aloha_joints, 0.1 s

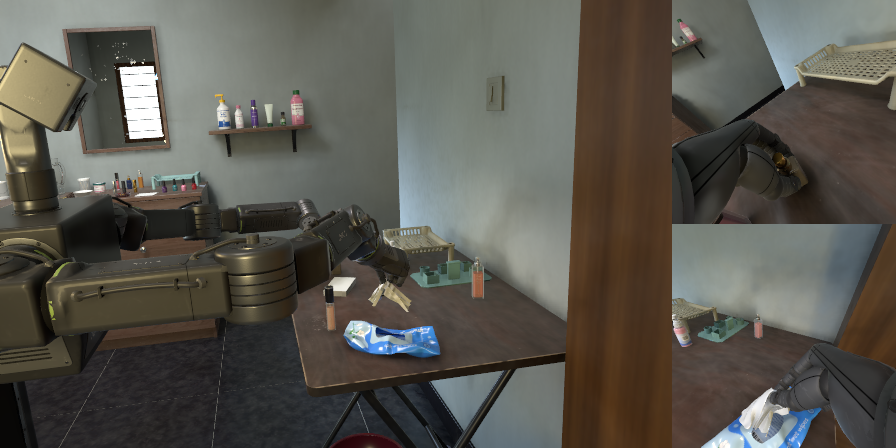R joints 92 11 -92 75 65 -46 86, 633 115 910, -1 56 -83, 100 1 0, 0, tips 14 33 106, 14 45 106, 5 36 58, -8 35 51, -18 34 46. L joints 68 59 -65 48 48 -57 77, 609 631 805, 28 -8 -96, -27 -96 0, 16, tips 13 -22 105, 20 -51 106, 5 -52 106, -8 -34 55, -18 -33 50. Torso joints 592. Base. Camera 387 -837 1252, 15 96 -22, 98 -17 -6
[1.187, 1.032, -1.143, 0.841, 0.843, -0.995, 1.340, 0.20, 0.013, -0.022, 0.105, 0.020, -0.051, 0.106, 0.005, -0.052, 0.106, -0.008, -0.034, 0.055, -0.018, -0.033, 0.050, 1.598, 0.198, -1.614, 1.302, 1.130, -0.807, 1.499, 0.00, 0.014, 0.033, 0.106, 0.014, 0.045, 0.106, 0.005, 0.036, 0.058, -0.008, 0.035, 0.051, -0.018, 0.034, 0.046, 0.592, 0.000, 0.000, 0.000]

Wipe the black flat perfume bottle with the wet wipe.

[1.227, 1.053, -1.145, 0.877, 0.848, -1.043, 1.331, 0.01, 0.013, -0.033, 0.102, 0.019, -0.047, 0.104, 0.005, -0.047, 0.103, -0.008, -0.034, 0.054, -0.018, -0.033, 0.049, 1.598, 0.199, -1.614, 1.304, 1.129, -0.807, 1.500, 0.00, 0.013, 0.041, 0.103, 0.015, 0.037, 0.104, 0.005, 0.036, 0.058, -0.008, 0.035, 0.051, -0.018, 0.034, 0.046, 0.592, 0.000, 0.000, 0.000]
